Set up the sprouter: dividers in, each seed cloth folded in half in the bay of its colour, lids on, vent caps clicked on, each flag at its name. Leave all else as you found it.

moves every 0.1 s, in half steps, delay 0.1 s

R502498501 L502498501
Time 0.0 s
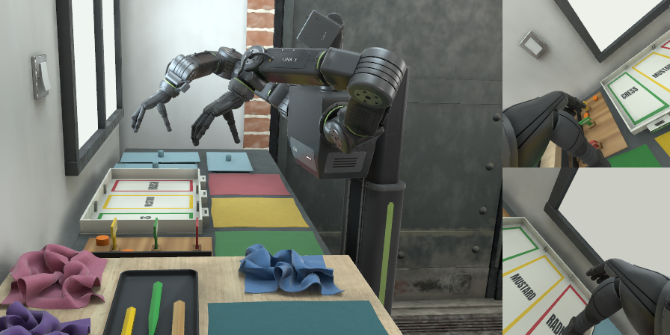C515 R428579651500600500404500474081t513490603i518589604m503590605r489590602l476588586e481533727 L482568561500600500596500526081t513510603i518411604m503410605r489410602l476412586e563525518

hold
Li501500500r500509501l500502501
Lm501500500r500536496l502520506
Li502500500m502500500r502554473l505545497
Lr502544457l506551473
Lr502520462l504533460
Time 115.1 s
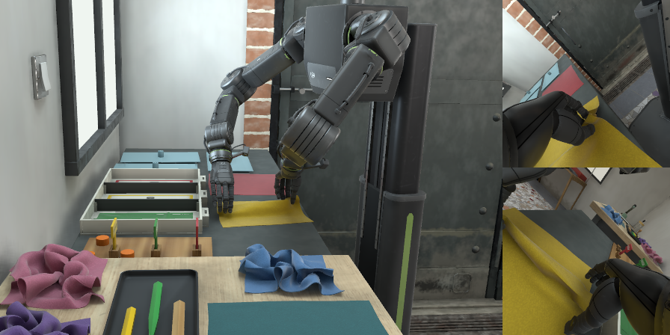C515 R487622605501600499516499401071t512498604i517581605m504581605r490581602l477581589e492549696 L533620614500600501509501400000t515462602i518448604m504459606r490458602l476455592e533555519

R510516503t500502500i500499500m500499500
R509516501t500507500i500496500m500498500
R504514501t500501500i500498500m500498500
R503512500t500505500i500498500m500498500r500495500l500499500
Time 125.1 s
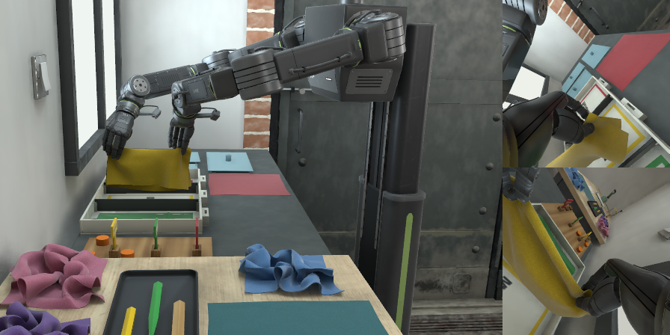C515 R411591611470595496508498400000t513529604i517540605m504539606r490539602l477540592e477534680 L455587616483599500510502401000t515461602i517448604m503460606r490459602l477457592e506526534

L498498499
Lt500492496
hold
hold
hold
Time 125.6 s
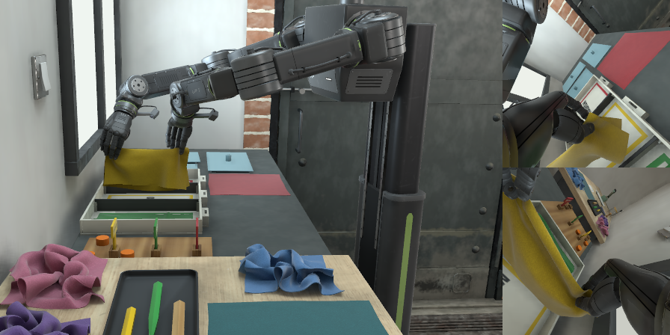C515 R410591610470595496508498400000t513529604i517540605m504539606r490539602l477540592e477535679 L454587616482598500510502401000t515460602i517448604m503460606r490459602l477457592e505527534

hold
L504498498
hold
hold
L504498498
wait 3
R503500500
L504500501500498497500
R503504500 L504500501501496496500
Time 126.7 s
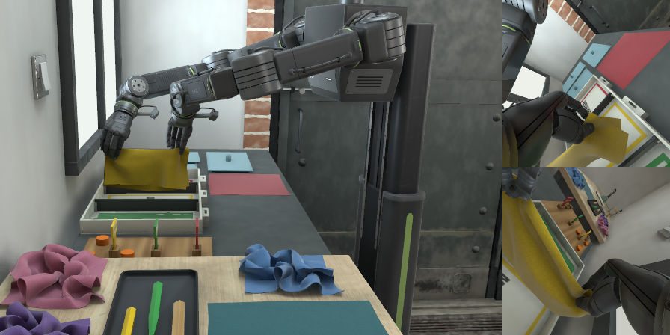C515 R410591611470595496508498400000t513529604i517540605m504539606r490539602l477540592e477535679 L455587615482598500510502401000t515461602i517448604m503460606r490459602l477457592e506527534

R504504501 L506502502502496494500
R503506502 L506502502502496494500
R503506502 L507502500501494491500
R502506501 L507502500501494491500
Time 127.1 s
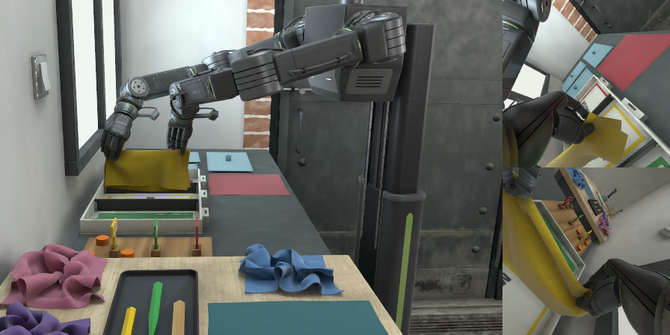C515 R410592611470595496508498400000t513529604i517540605m504539606r490539602l477540592e477535679 L455588616486599500513502401000t515461602i517448604m503460606r490459602l477457592e506527535

R503506500 L507502500501494491500
R502506501 L506502502501494491500
R502506501 L508502503501494491500m501507496
R502508501 L508502503501494491500
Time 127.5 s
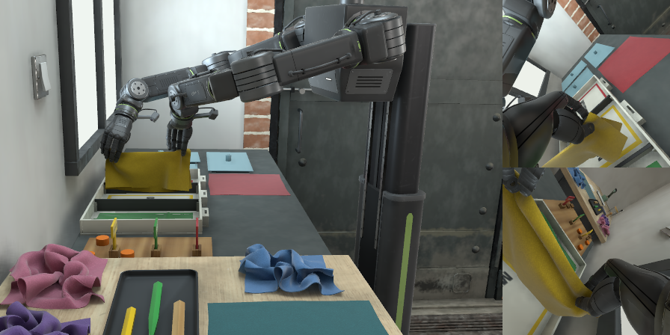C515 R410593611470595496508498400000t513529604i517540605m504539606r490539602l477540592e477536679 L456588616491600500517502401000t515461602i517448604m503460607r490458602l477457592e505528535

R504508501 L509504501500494493500
R503512500 L507506500502494494500r500501500
R503516500 L508512499502494494500
R502520497 L508516499502496494500
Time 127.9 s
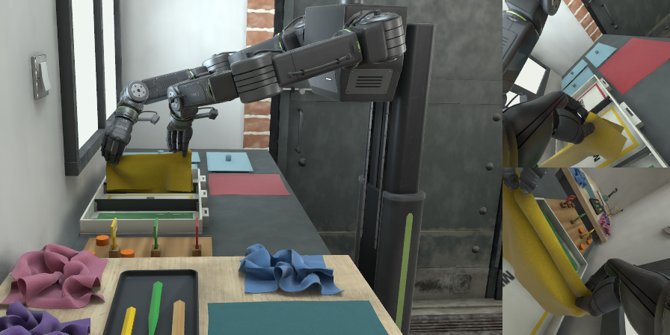C515 R410595611470595496508498400000t513529604i517540605m504539606r490539602l477540592e478537678 L456589616496600501520502402000t516461602i517448604m504459607r489458603l477457592e505528536

R501524496 L508520496
R501526496 L506522495501498496500
R501526496 L506524495e501508506
R503526495 L506524495e502508504
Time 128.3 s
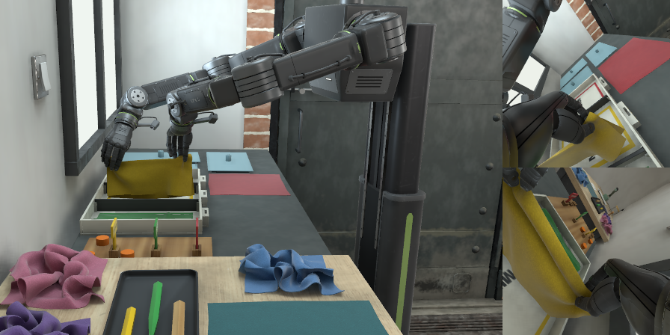C515 R410599611470595496508498400000t514529604i517540605m504539606r490539602l477540592e478538676 L457593616498600502521502402000t516461602i517448604m504459607r489458603l477457592e506531536

R502522497 L508520496
R502518497 L508516496500498500500
R500512497 L507512497
R500508497
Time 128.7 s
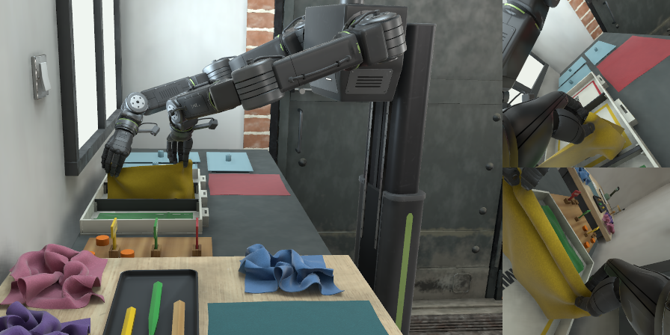C515 R410603610470595496508498400000t514529604i517540605m504539606r490539602l477540592e479540674 L457597615499600502522502402000t516461602i517448604m504459607r489458603l477457592e506532537

hold
L506500499
hold
R502498501
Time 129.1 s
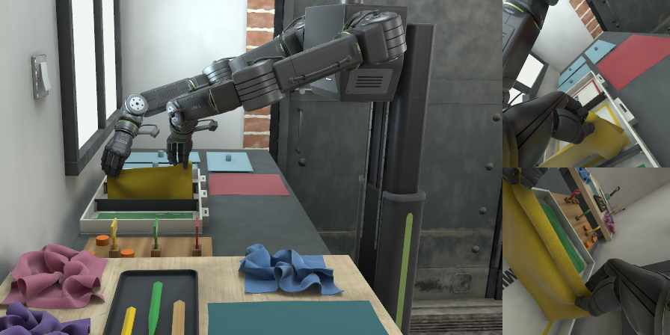C515 R410604610470595496508498400000t514529604i517540605m504539606r490539602l477540592e479541673 L457597615499600502522502403000t516461602i517448604m504459607r489458603l477457592e506532537

hold
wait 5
R500496500 L506496499
Re494500498 Le498506499
Re493504503 Le498510496
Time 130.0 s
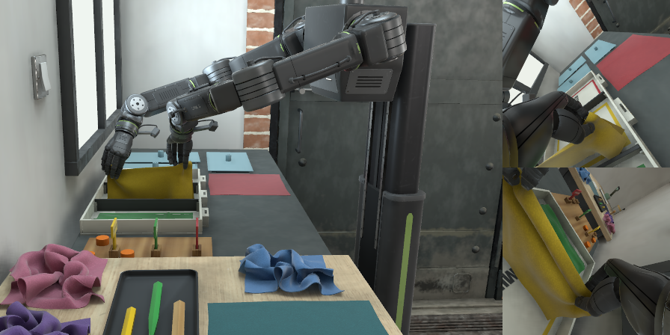C515 R410604610470595496508498400000t514529604i517540605m504539606r490539602l477540592e479541673 L457598615499600502522502403000t516461602i517448604m504459607r489458603l477457592e506532537

Re493512510 Le497516493
Re493518510 Le496516492
Re494522513 Le496520492
Re494526513 Le496522492
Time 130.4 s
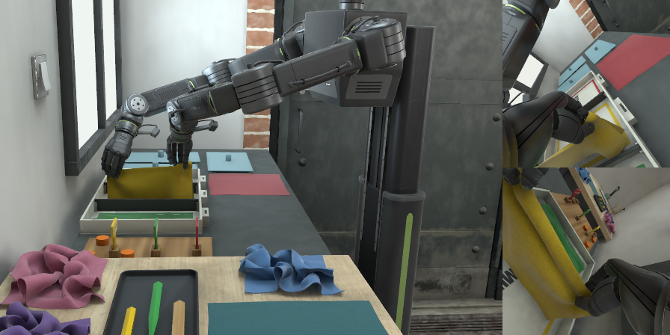C515 R410604610470595496508498400000t514529604i517540605m504539606r490539602l477540592e478542675 L457598615499600501522502403000t516461602i517448604m504459607r489458603l477457592e506534536

Re494528513 Le496522492
Re492528511 Le496524492
Re493528510 Le496524492
Re494528508 L506496499501500498500e496524492
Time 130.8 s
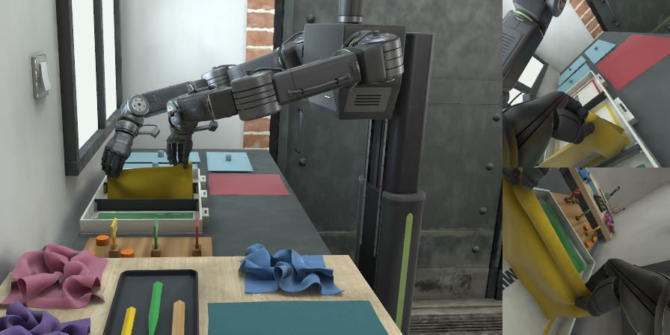C515 R410604610470595496508498400000t514529604i517540605m504539606r490539602l477540592e477547679 L457598615499600501522502403000t516461602i517448604m504459607r489458603l477457592e505538534

Re495528507 Le497522493
Re495524504 Le498522496
Re496522502 Le498518496
R500498500 L507498500
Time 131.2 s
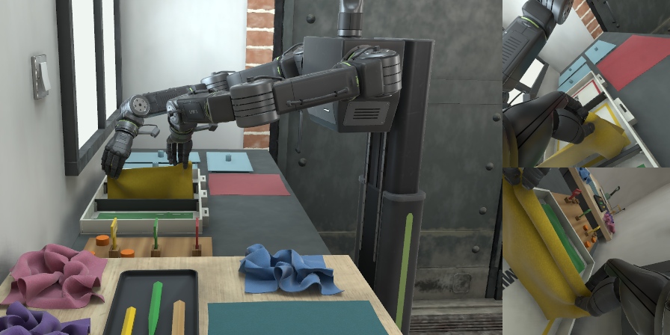C515 R410604610470595496508498400000t514529604i517540605m504539606r490539602l477540592e476551681 L457597615499600502522502403000t516461602i517448604m504459607r489458603l477457592e505542533

Re497512498 Le498512499
hold
hold
hold
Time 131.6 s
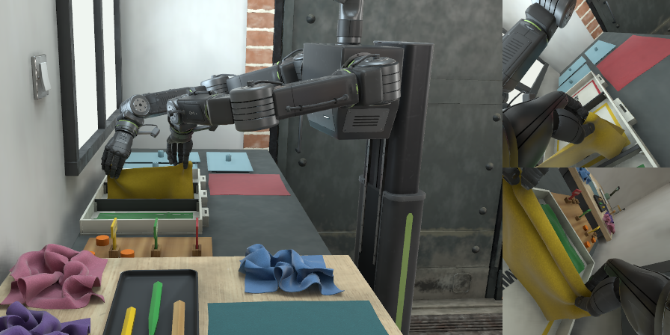C515 R410604610470595496508498400000t514529604i517540605m504539606r490539602l477540592e476553682 L457597615499600502522502403000t516461602i517448604m504459607r489458603l477457592e505543532

hold
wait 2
R501498496 L505500496
R501500491 L505500489
R502500484 L507500483
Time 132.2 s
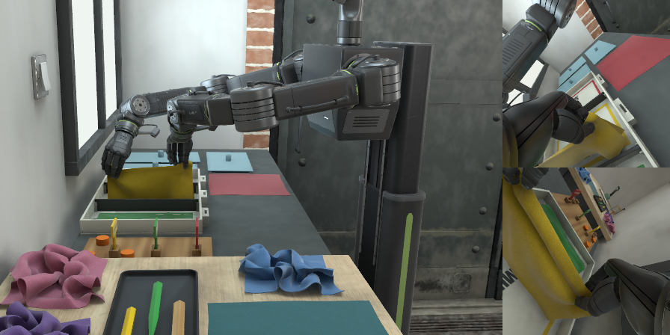C515 R410604610470595496508498400000t514529604i517540605m504539606r490539602l477540592e476553682 L457597615499600502522502403000t516461602i517448604m504459607r489458603l477457592e505544532

R502500480 L506500477
R502502477 L507502473
R502504477499500502500 L508504474
R500510490 L506510487t499492497
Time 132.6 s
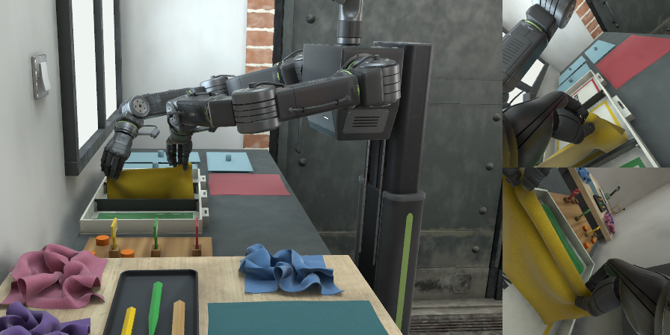C515 R410604607470595496508498400000t514529604i517540605m504539606r490539602l477540592e475554680 L457598612499600502522502403000t516461602i517448604m504459607r489458603l477457592e506544530

R497514505497500500500 L505516503
R497518518494498501500 L503518517
R495518524 L504520522
R497518525494498501500 L503520524
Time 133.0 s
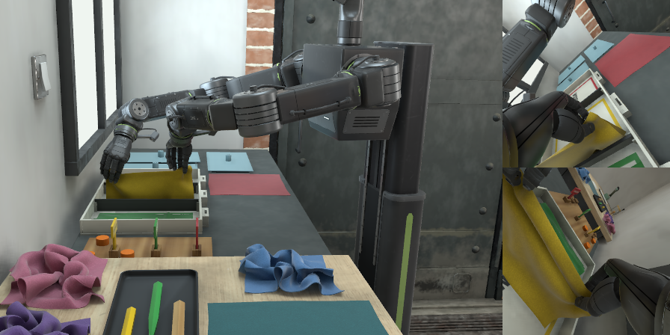C515 R410606606470595494508497400000t514529604i517540605m504539606r490539602l477540592e476555679 L457600611499600502522502403000t516460602i517448604m504459607r489458603l477457592e506545530

R495516524494498501500 L503520524
R497514522494498501500 L503518524
R496512519493498500500 L503518524
R496512519493498500500 L503518524
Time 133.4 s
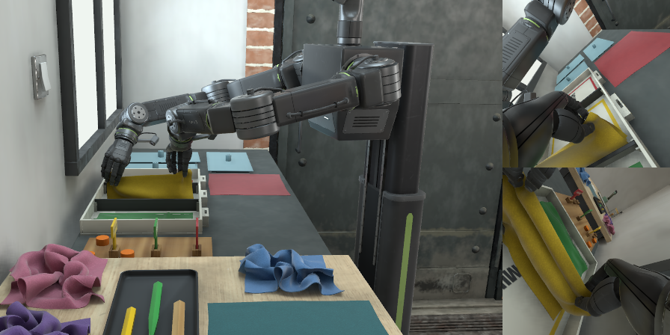C515 R410609610470595491509493401000t514529604i517540605m504539606r490539602l477540592e477558681 L457604615499600502522502403000t516460602i517448604m504459607r489458603l477457592e505548533

R498512520492498501500 L503518524
R498512520492498501500 L503518524
R499510519492498501500 L503518524
R499510519493498500500 L503520524
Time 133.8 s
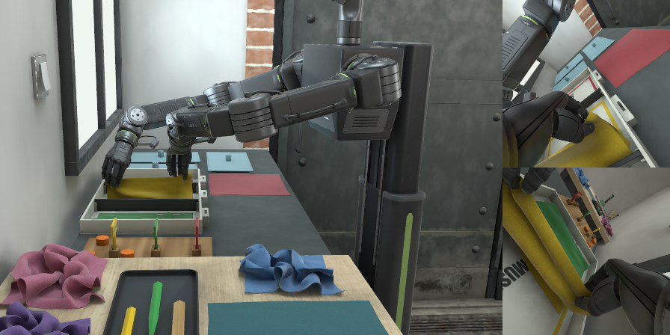C515 R409612613471595486511489401000t514529604i517540605m504539606r490539602l477540592e478560682 L456607619499600502522502403000t516460602i517448604m504459607r489458603l477457592e504550537

R499510519493498500500 L503520524
R499512519493498500500 L503520524
R497512518492496501500 L503518524e493504527
R497510518492496501500 L503518524e495508528
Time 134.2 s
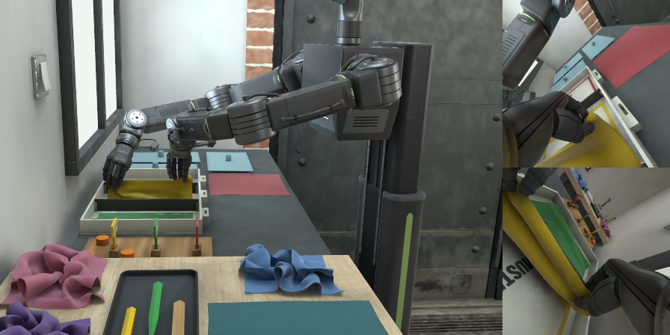C515 R409614616471594481512484402000t514529604i517540605m504539606r490539602l477540592e479562683 L456610623499600502522502403000t516460602i517448604m504459607r489458603l477457592e503552541

R499510519493498500500 L503518524e496508527
R499510519493498500500 L503518524
R499510519493498500500 L503518524
R499510519492498501500 L502520521
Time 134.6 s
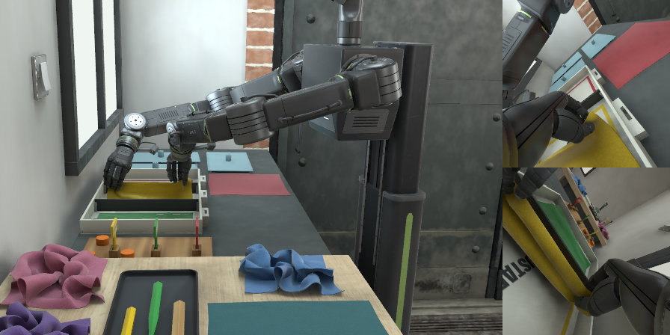C515 R408616619472593477513480403000t514529604i517540605m504539606r490539602l477540592e480564684 L455614627499600502522502403000t516460602i517448604m504459607r489459603l477457592e502553546

R499512519492498501500 L503520524
R499510519492498501500 L503518524
R498510516492496501500 L503516524
R498510516491496499500 L504514522e505524528
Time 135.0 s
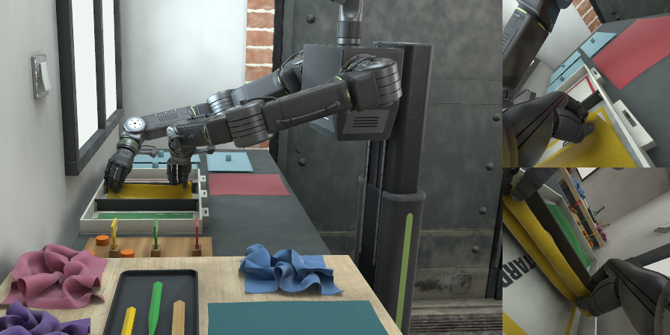C515 R408618622472592472515475404000t514529604i517540605m504539606r490539602l477540592e481566683 L455617631499600502522502403000t516460602i517448604m504459607r489459603l477457592e502555550

R500508514490496500500 L503512520e506526526
R500508514490496500500 L503510520
R500506514490498500500 L503510517
R500506514490498500500 L503508520
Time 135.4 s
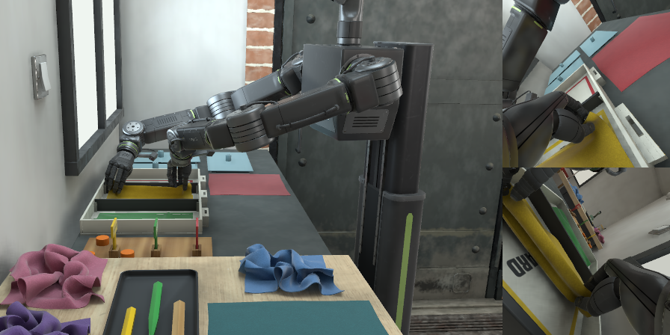C515 R408620625473590466517470406000t514529604i517540605m504539606r490539602l477540592e481567681 L454619635500600502522502403000t516460602i517448604m504459607r489459603l477457592e503559554

R501506513490498500500 L505508518
R500506510490496500500 L505508518
R500504510 L504506515
R503502507494498501500 L504504512
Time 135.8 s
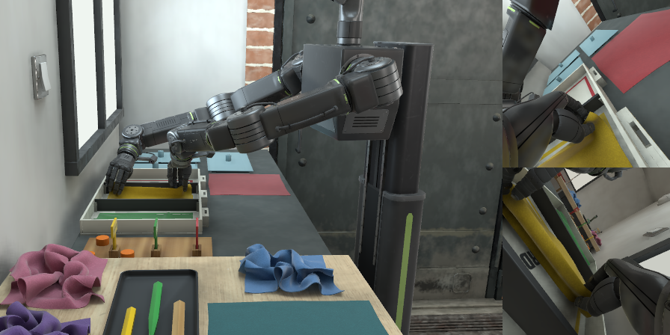C515 R407621628474588460518464408000t514529604i517540605m504539606r490539602l477540592e481568678 L454621638499600502522502403000t515460602i517448604m504459607r489459603l477457592e503560558

R504500505494498501500 L504502508
hold
hold
hold
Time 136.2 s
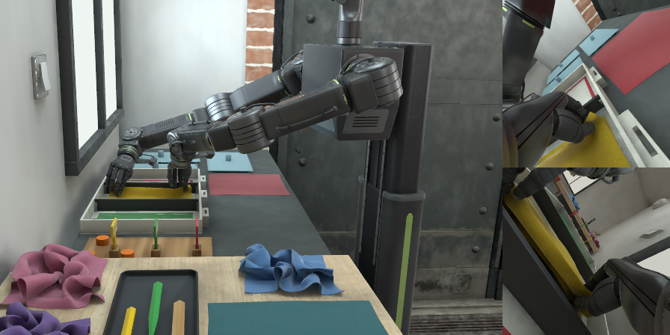C515 R407622629475587457519461410000t514529604i517540605m504539606r490539602l477540592e480567675 L454622639499600502522502403000t515460602i517448604m504459607r489459603l477457592e503560560

hold
hold
Rt500513496i500493497m499497498r499501500l499501500 Lt499494497i500503499m500505497r500499500l500499500
Rt499504498i501503500m499507499r499508501l498509501 L506498499t498503500i500501500m499497498r500493500l499494501
R503494500t498494500i501515502m499514501r499516501l499517501 Lt497513502i500498501m499488501r500491500l499490500
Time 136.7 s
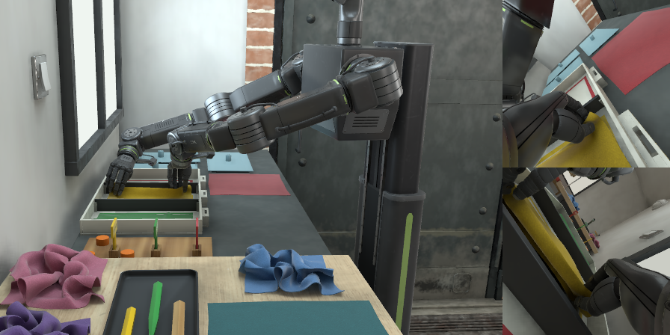C515 R407622629475587457519461410000t514529604i517540605m504539606r489539602l477541592e480567675 L454622639499600502522502403000t515460602i517448604m504459607r489458603l477456592e503560560

Rt498490500i501520501m500516500r500518500l500518500 L505496496t497516502i500497501m500490498r500489500l500490500
R504494498t499489500i500518499m500513500l501511499 Lt498515502m500487499r500492499
R504494498t500494500i500509498m500509499r501508499l501505499 Lt499507501m500493499r500494500l501494500
Rt500498500i500503500m500505500l501504499 L502496497m500496500
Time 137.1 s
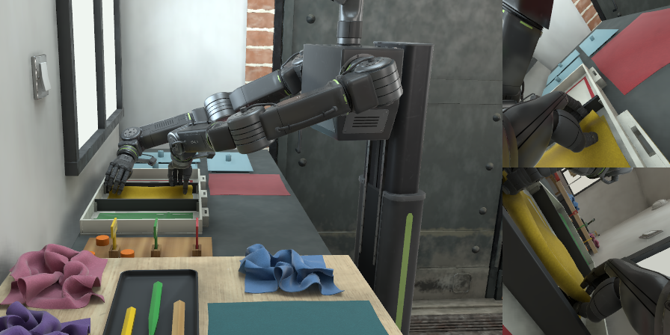C515 R407622629475587457519461410025t513520604i518559605m503556605r489558602l476559592e480567675 L454622639499600502522502403018t513476604i517445605m504446605r489446602l477446592e503560559

Lm500498501
R506496499
hold
hold
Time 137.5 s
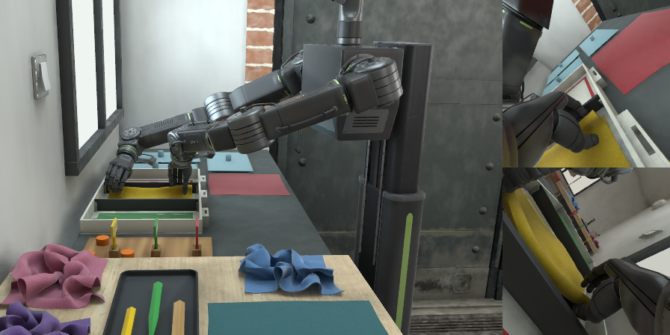C515 R407622629475587457519461410028t513519604i518560606m503559605r490560602l477562592e479566674 L454622639499600502522502403020t512477605i517445605m504445605r489444602l477442592e503560559

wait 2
R507490505 L503492500
R507484507503502500500 L504486501
R508476513 L503478502
R510474514504502501500 L505472503
